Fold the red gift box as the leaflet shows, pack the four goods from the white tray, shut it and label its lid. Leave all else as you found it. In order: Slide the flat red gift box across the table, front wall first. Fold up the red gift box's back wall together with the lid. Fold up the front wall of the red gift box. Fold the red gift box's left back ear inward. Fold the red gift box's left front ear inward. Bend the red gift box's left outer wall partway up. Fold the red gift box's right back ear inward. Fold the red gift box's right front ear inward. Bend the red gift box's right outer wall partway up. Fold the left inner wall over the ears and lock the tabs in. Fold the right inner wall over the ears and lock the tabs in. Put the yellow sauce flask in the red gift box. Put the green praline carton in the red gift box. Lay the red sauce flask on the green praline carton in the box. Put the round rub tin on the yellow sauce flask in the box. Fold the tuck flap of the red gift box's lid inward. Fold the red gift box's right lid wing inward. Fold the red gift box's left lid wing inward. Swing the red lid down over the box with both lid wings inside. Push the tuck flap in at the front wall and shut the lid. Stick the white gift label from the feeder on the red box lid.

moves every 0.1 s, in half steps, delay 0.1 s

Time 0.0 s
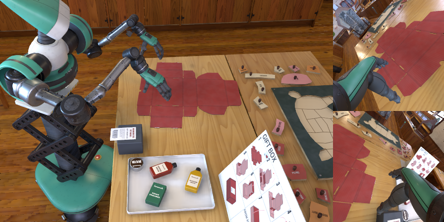C542 R491722529500600500595500470096t515488623i521606624m504606625r487607622l472604602e416696470 L481741639501600500405501531096t515512623i521394624m504394625r487393622l472396602e392742662

hold
R498490501e496472495 L500492500
R498476501e491430492 L500478500e500480500
R499462498e484404492 L498464501e497468500
R497464500e485410496 L497464500e496464501
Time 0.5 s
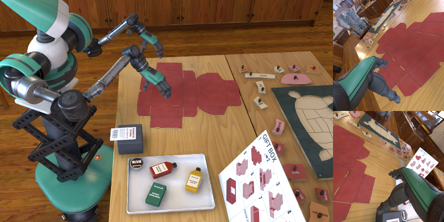C542 R491718529500600500595500470096t515488623i521606624m504606625r487607622l472604602e416690469 L481738639501600500405501531096t515512623i521394624m504394625r487393622l472396602e392741662

R499478498e487434500 L499476498e496472501
R502496499e494466499 L502494499
Re499488498
hold
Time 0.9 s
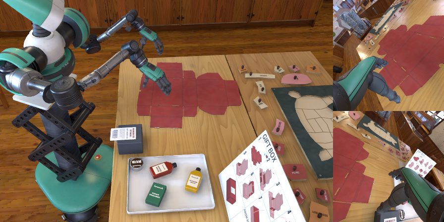C542 R491715529500600500595500470096t515488623i521606624m504606625r487607622l472604602e413675469 L480734639501600500405501531096t515512623i521394624m504394625r487393622l472396602e392735662

hold
hold
hold
R501502504503500500500
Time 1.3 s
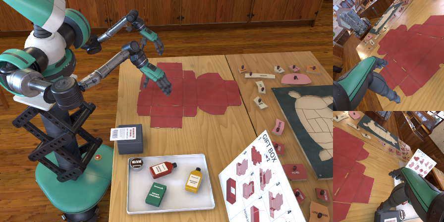C542 R491715529500600500595500470096t515488623i521606624m504606625r487607622l472604602e413675469 L481734639501600500405501531096t515512623i521394624m504394625r487393622l472396602e392736662

R501508512510500503500 L500500500
R500512523518502504500e499506498
R498514531526502505500e498502497
R497516542536504508500e498506497
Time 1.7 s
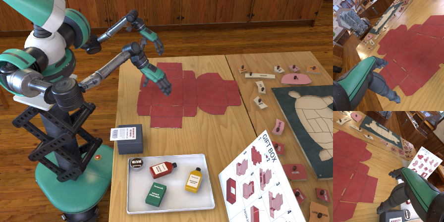C542 R491717533498600509595505469096t515488623i521606624m504606625r487607622l472604602e413676469 L481734639501600500405501531096t515512623i521394624m504394625r487393622l472396602e392736662

R497518552544506509500e499514498
R498516561554510512500e502518499
R500510567564514515500e499520496
R501502572570518517500e499524496
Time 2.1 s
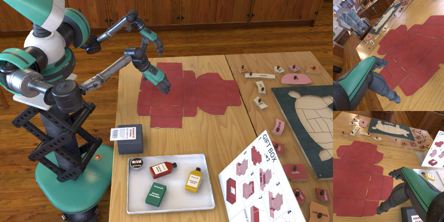C542 R490720546492590543592523469096t515488623i521606624m504606625r487607622l472604602e413678469 L480734639501600500405501531096t515512623i521394624m504394625r487393622l472396602e391735662

R505484574578524521500e498522497
R511474572585530527500e499526498
R519460563591536532500e499526498
R528448554596540538500e500528500
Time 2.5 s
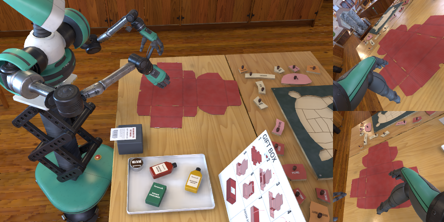C542 R492715562492550586580555475096t515488623i521606624m504606625r487607622l472604602e413683468 L481734639501600500405501531096t515512623i521394624m504394625r487393622l472396602e392735662

R534436542598542544500e498524501
R532434533596540548500e501520504
R531434524589536553500e502514506
R529444518585532557500e504512509
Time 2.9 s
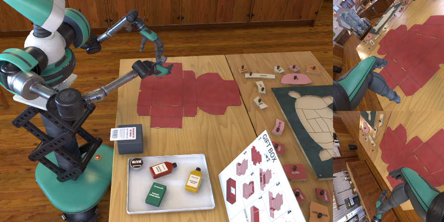C542 R500699571515485598553585505096t515488623i521606624m504606625r487607622l472604602e413688469 L481734639501600500405501531096t515512623i521394624m504394625r487393622l472396602e392735662

R533452510583532561500e506508511
R537466503579534566500e507506512
R541482492576534568500e509506516
R545500484573536571500
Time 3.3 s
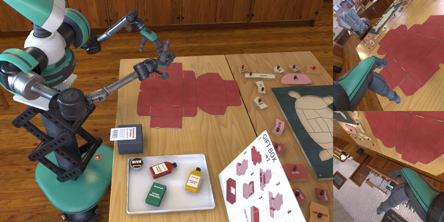C542 R509689572552449568519585549096t515488623i521606624m504606625r487607622l472604602e414690471 L481734639501600500405501531096t515512623i521394624m504394625r487393622l472396602e392735662

R545520477571538575500
R541542475567538577500
R534558472564540579500e505508514
R524574472561542579500e506510515
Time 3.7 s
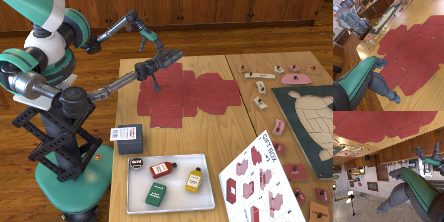C542 R520695565590465524499554584096t515488623i521606624m504606625r487607622l472604602e416690474 L481734639501600500405501531096t515512623i521394624m504394625r487393622l472396602e392735662

R516588471562546583500e506508518
R512588466569556589500e508506521
R505576464574568589500e510506527
R501560464574572582500e510508530
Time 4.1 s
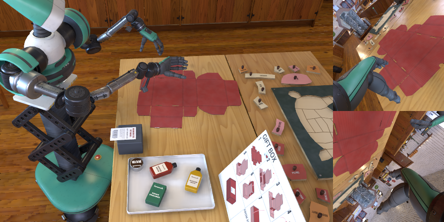C542 R524715557596524484513511599096t515488623i521606624m504606625r487607622l472604602e417692478 L481734639501600500405501531096t515512623i521394624m504394625r487393622l472396602e392735662

R496538471571572569500e510506530
R489530476564570559500e509506528
R484524482557568553500e508506527
R480520487552562546500e506504525
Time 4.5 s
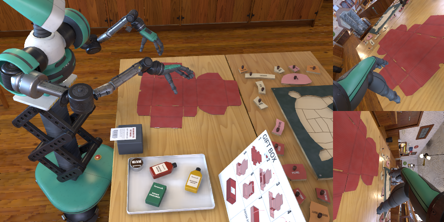C542 R520727550551581470568483571096t515488623i521606624m504606625r487607622l472604602e420694486 L481734639501600500405501531096t515512623i521394624m504394625r487393622l472396602e392735662

R475520494547558543500e505506524
R475516496540554540500e504504522
R473514500534548535500e506504521
R476510501527542530500
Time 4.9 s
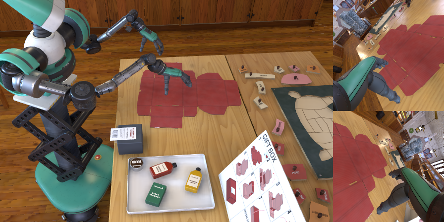C542 R514731549519597483592489538096t515488623i521606624m504606625r487607622l472604602e421695489 L480734639501600500405501531096t515512623i521394624m504394625r487393622l472396602e392735662

R477508502522534526500
R480508503518528521500
R484506502512522516500
R490502503508516511500
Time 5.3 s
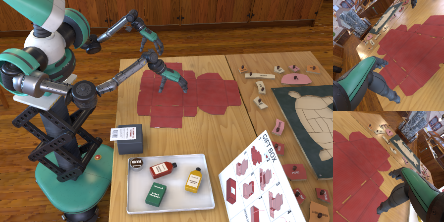C542 R509733550499600497599501514096t515488623i521606624m504606625r487607622l472604602e421696492 L481734639501600500405501531096t515512623i521394624m504394625r487393622l472396602e392735662

R494500502505508506500
hold
hold
R501504494 L505502504
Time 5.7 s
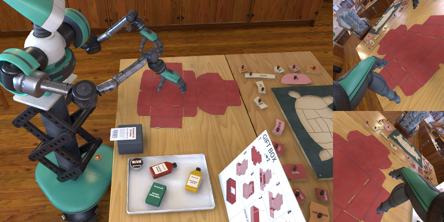C542 R507734551495600500599505509096t515488623i521606624m504606625r487607622l472604602e421696493 L481734639501600500405501531096t515512623i521394624m504394625r487393622l472396602e392735662

R509532468498500501500 L537520520500496503500
R519562438498500504500 L572538536502492506500
R525584426499500506500 L591548545503490508500
R525590436500498507500 L596550545503490508500
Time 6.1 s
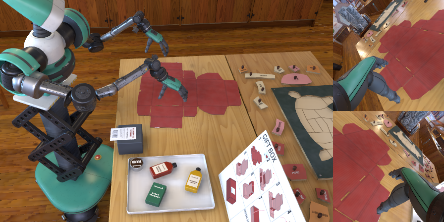C542 R510742543493600499599507509096t515488623i521606624m504606625r487607622l472604602e420699491 L490739644497600501404497528096t515512623i521394624m504394625r487393622l472396602e396733663

R518590457 L593552545503490508500
R513582478500500503500e498520517 L590556540502490506500
R507552492e498510514 L584566529501492504500
R503518498 L576574518501494502500
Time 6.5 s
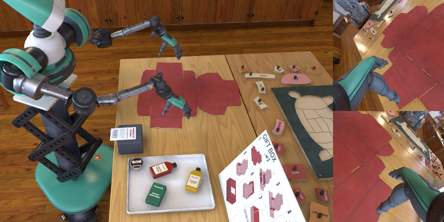C542 R514761535489599499599511510096t515488623i521606624m504606625r487607622l472604602e419705493 L511753654490600501403490520096t515512623i521394624m504394625r487393622l472396602e413726663

R500506500 L553562508
R497512500 L526546501502498499500
R496518501 L507530500
R497518500 L499524498
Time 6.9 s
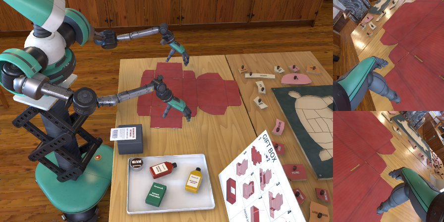C542 R513764535489599499599511510096t515488623i521606624m504606625r487607622l472604602e419706494 L519763655489599502402489518096t515512623i521394624m504394625r487393622l472396602e418727660

R497520500 L499520498
R498520501 L499518498
L497512500
R500502500
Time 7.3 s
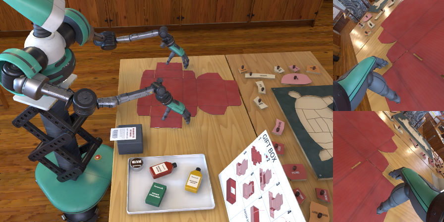C542 R513767535489599499599511509096t515488623i521606624m504606625r487607622l472604602e418707494 L518767655490599502402490518096t515512623i521394624m504394625r487393622l472396602e417728659

L500500500
hold
R500500500
R500504500
R500508500
hold
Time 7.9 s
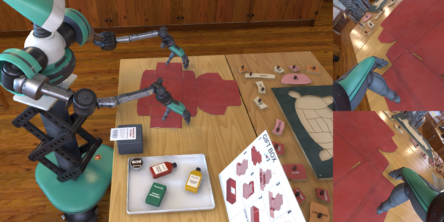C542 R513767535490599499599510509096t515488623i521606624m504606625r487607622l472604602e418708495 L518767655490600502402490518096t515512623i521394624m504394625r487393622l472396602e417728659

R497508500
hold
hold
R481506502 L481502504
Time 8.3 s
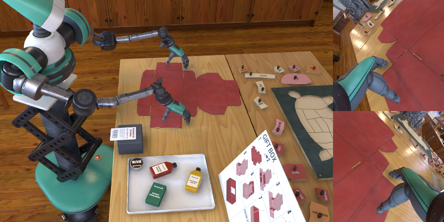C542 R513768535491600499599509509096t515488623i521606624m504606625r487607622l472604602e418708494 L518767655490600502402490518096t515512623i521394624m504394625r487393622l472396602e417728659

R462506503 L460504507
R452504509500498503500 L444502509
R450504513500496503500 L438502511498498501500
R454504515500496503500m501496501 L438502514500496503500
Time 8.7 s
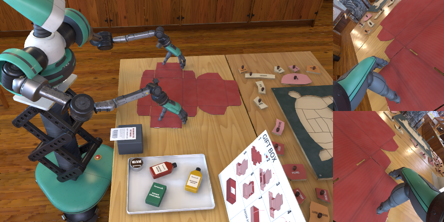C542 R508768536491600499599509510096t515488623i521606624m504609624r487607622l472604602e415710488 L512767656491600502402491518096t515512623i521394624m504392625r487393622l472396602e410730662

R454504515500496503500e487506472 L441502514500494503500m500502500
R454504515500496503500m501496501e487504472 L439502515
R452504513501494504500 L438502514501496502500m500503501
R454506515m500497501 L438502514501496502500
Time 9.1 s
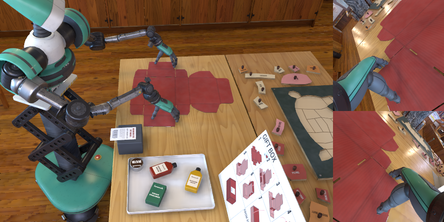C542 R497768539492600498599509513096t515488623i521607624m504607625r487607622l472604602e411713480 L498767659491600501402491515096t515512623i521394624m504393625r487393622l472396602e394732664

R454506515500496503500i500499501 L438502514500496503500i500501500
R454506515500496503500m500496502 L438502514500496503500
R454506515501494504500 L440502513500494503500
R454506512i500499500 L440502513
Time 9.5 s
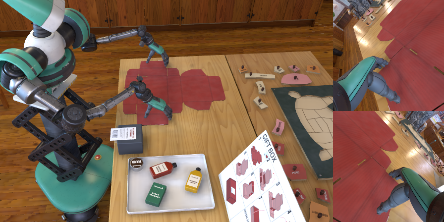C542 R490768542492600498598508515096t515488623i521606624m504608625r487607622l472604602e409714477 L487767661491600501401491512096t515512623i521395624m504393625r487393622l472396602e385734664

R452506513498496504500m501495501 L440502513500496503500
R452506513498494504500 L438502514500496503500
R454506515i501503499m501495500 L439504515501496502500
R454508515501496504500i501504499e492502489 L441504514501496502500
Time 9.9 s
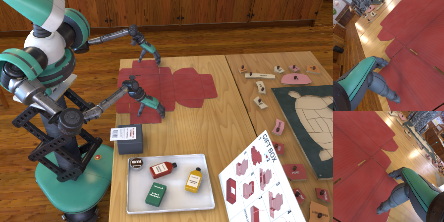C542 R481768544492600498598508519096t515488623i521602625m504606626r487607622l472604602e406716474 L474767664491600501401491509096t515512623i521395624m504393625r487393622l472396602e373735661

R454506515501496504500i501505498 L440502513500496503500
R454506515498494504500 L438502514500496503500
R454506515498494504500i500503499 L440502513500494503500m499503500
R452506513 L440502513
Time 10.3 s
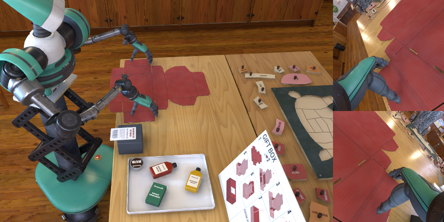C542 R472768547492600498597509522096t515488623i521606624m504606625r487607622l472604602e404717471 L461767667491600501401491506096t515512623i521394624m504393625r487393622l472396602e361735657

R452506513500496503500 L440502513498496501500
R454506515500494503500i500499500m500496501 L441502514498496501500i500501501
R458500514i500498501 L445498513500496503500m500502501
R483474510 L477470510i499500500
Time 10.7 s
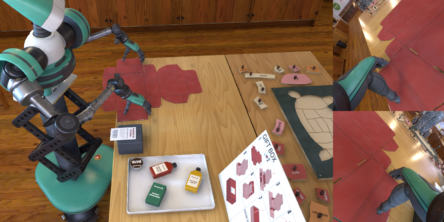C542 R463768550492600497597508525096t515488623i521608623m504606625r487607622l472604602e402719469 L449767670491600500400491503096t515512623i521394624m504394625r487393622l472396602e350733651

R505446506500496503500 L515442504500502500500
R482448503503482498500m500501500e500476477 L548440491500518497500i500499500m500499500
R437472499506468491500m500503499e471486452 L566454481499534496500
R412488496506462488500 L572460473498542494500m500498499
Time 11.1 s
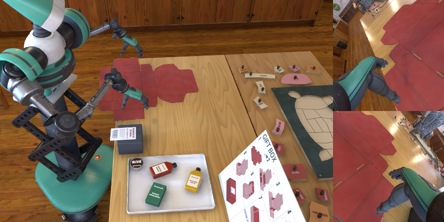C542 R460760552492600497595508531096t515488623i521606624m504603626r487607622l472604602e403716468 L450759670491600501401491507096t515512623i520394624m504396626r487393622l472396602e352731655

R410488497508460487500m500502500 L576462471497544492500
R422494499508462487500m500501500 L578470474497544492500
R433502500507464490500 L579480479494546492500
R443510500507466492500 L578492481490548493500
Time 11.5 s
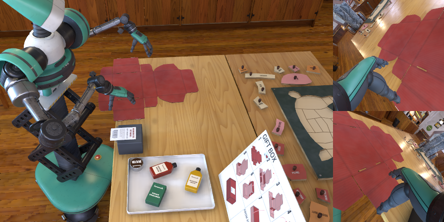C542 R442757552503600502583497556096t515488623i521606624m504606625r487607622l472604602e392715456 L466751665496600501408496538096t515512623i521395625m504394625r487393622l472396602e368729666

R449512498508468494500 L578502484485548494500
R452514499508470494500 L578506484482548493500
R454514502508470494500 L581508482484548492500
R457512502508470494500 L583508478485548494500
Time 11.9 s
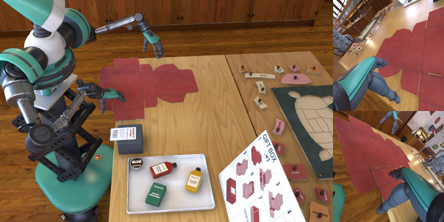C542 R430760552508599509565488575096t515488623i521606624m504606625r487607622l472604602e380714448 L485751660499600491430506571096t515512623i521396625m504394625r487393622l472396602e393722673

R461512501506472495500 L580508477485544494500
R474508502506482498500 L553504488491528494500
L521502494
hold
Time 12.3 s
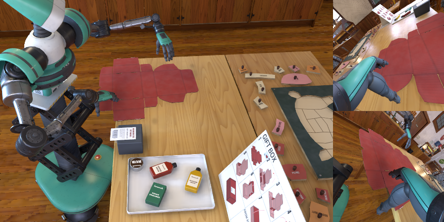C542 R424762553509598515552482584096t515488623i521606624m504606625r487607622l472604602e377713445 L498752657499599484450514586096t515512623i521396625m504394625r487393622l472396602e408716672

R500498500500500500500
L498500501500500500500
L500502500
R500500500
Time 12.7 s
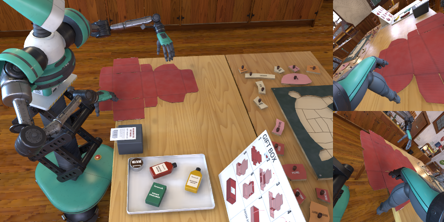C542 R423762553509598515551482584096t515488623i521606624m504606625r487607622l472604602e377713445 L498752657500599484450514586096t515512623i521396625m504394625r487393622l472396602e408716672

hold
hold
hold
R498500501
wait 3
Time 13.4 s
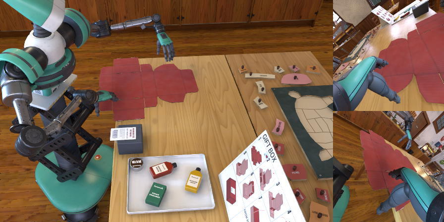C542 R423762553509598515552482584096t515488623i521606624m504606625r487607622l472604602e377713446 L498752656499599484450514586096t515512623i521396625m504394625r487393622l472396602e408717672

B499501500
B494506499
B487513499
B480520498
B475525497
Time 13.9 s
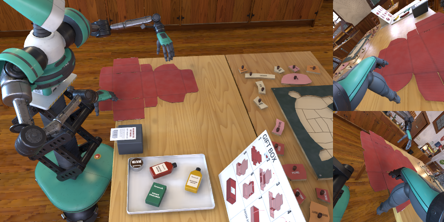C542 R422762555509598516552482584096t515488623i521606624m504606625r487607622l472604602e375713449 L497752658499599484450513586096t515512623i521396625m504394625r487393622l472396602e407717675

B471529497
B469532497
B468533497
R500500500 B469531496
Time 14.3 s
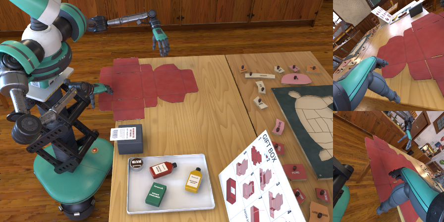C542 R414762570509598515552482583096t515488623i521606624m504606625r487607622l472604602e367713463 L490752673499599484451514586096t515512623i521396625m504394625r487393622l472396602e400716690

B471528497
B475525497
B481520498
B487513498
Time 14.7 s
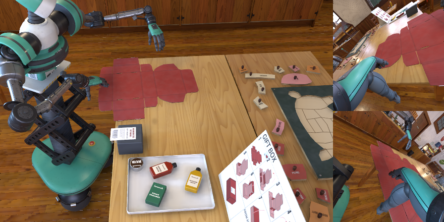C542 R406762585510598515553482583096t515488623i521606624m504606625r487607622l472604602e358713479 L483752687499599483452514586096t515512623i521396625m504394625r487393622l472396602e393717705

hold
hold
hold
hold
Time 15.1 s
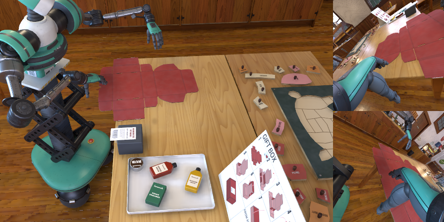C542 R404762589510598515554482583096t515488623i521606624m504606625r487607622l472604602e355713483 L481752691499599483452514587096t515512623i521396625m504394625r487393622l472396602e392717709

hold
hold
hold
hold
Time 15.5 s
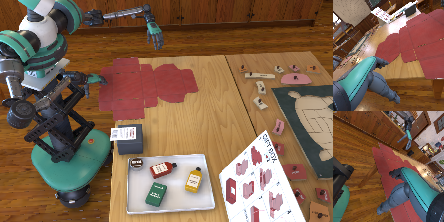C542 R404762589510598515553482583096t515488623i521606624m504606625r487607622l472604602e355713483 L481752691499599484452514587096t515512623i521396625m504394625r487393622l472396602e392717708

hold
hold
hold
Lt517510496i501492497m501487497r498485494l497494496
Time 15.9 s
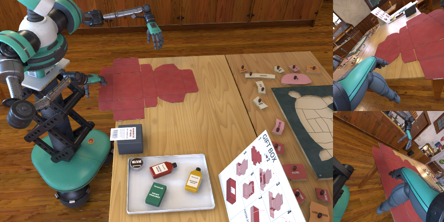C542 R404762589510598515553482583096t515488623i521606624m504606625r487607622l472604602e355713483 L481752691499599484452514587096t515512623i521396625m504394625r487393622l472396602e392717709

Lt516518491i502493497m501484495l496496497
Lt516518490i503494497m501484495r497485493l495496497
Lt515511492i502494497m500485493r498486491l496496497
Lt514504494i502491495m500485492r498486490
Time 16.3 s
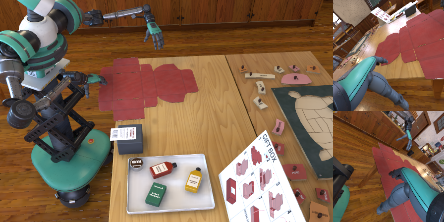C542 R404762589510598515553482583096t515488623i521606624m504606625r487607622l472604602e355713483 L481752691499599484452514587096t534530614i523388621m505376620r485376614l468393601e392717709

Lt516503493i501490494m500487492r498487490
Lt520503490i501490494m500491495r499489490l499496497
Lt520500491i501489492m500494497r499492492l499496496
Lt511499495i501490492m500495498l499496496
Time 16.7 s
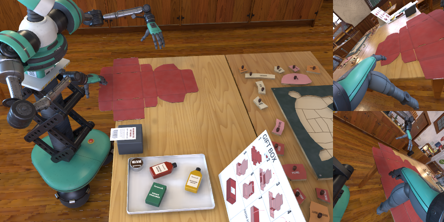C542 R404762589510598515553482583096t515488623i521606624m504606625r487607622l472604602e355713483 L481752691499599484452514587096t558531606i525375614m504360611r483359601l466389598e392717709

Lt509499496i501490492m500495498l499496496
Lt510498495i501489490m500495497r500499499
Lt510499495i501490491m500495496
Lt512498492i501493492m500494495l498496496
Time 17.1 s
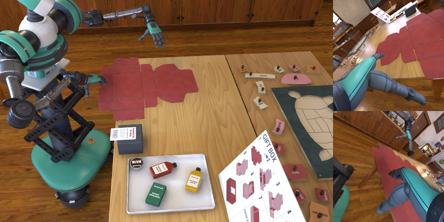C542 R404762589510598515553482583096t515488623i521606624m504606625r487607622l472604602e355713483 L481752691499599484452514587096t573529600i526361602m504353608r482355597l466388597e392717709

Rt517509502i501507497m500503500r500501500 Lt511500490i500497496m500495496
Rt548539497i502518491m500516497r499508497l499502499 Lt512501488m500497497l499496496
Rt558568479i504530480m500529491r498521491l496506496 Lt510498491l499496496
Rt535586460i504528478m500537482r497525487l492512490 Lt510497491l499496496
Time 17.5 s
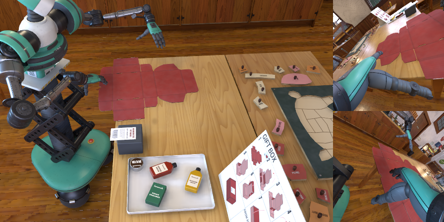C542 R404762589510598515554482583085t564524619i523625614m504624622r486617618l470607601e355713483 L481752691499599484452514587096t590524588i527357597m504347602r482355597l465386596e392717709

Rt494579455m500528481r496525482l491514488 Lt510497489
Rt478550469i502508492r497516487l492513487 Lt510496488l499496496
Rt482520490i501504496m500506493r498510490 Lt510496488
Rt490505499i501503496 Lt507496490l498496496
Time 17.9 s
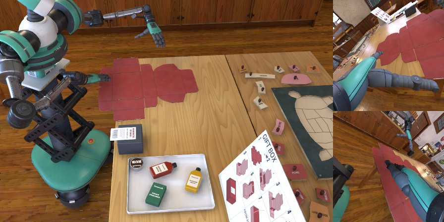C542 R404762589510598515554482583029t562601574i526641601m504651604r483643600l461621588e355713483 L481752691499599484452514587096t601520576i527357597m504347602r482355597l465385594e392717709

R497506500i500503496r500500499 L500504500497500500500t506498490l498496496
R485544496505500496500t497501500i500504495r500499500l500501499 L502534496489500498500t506499489
R472582493508500494500t500501500i500504495r500503496 L506568491479500496500t505497491l499496496
R471588492508500497500t499501500 L506584488474500495500t506496486l499496496
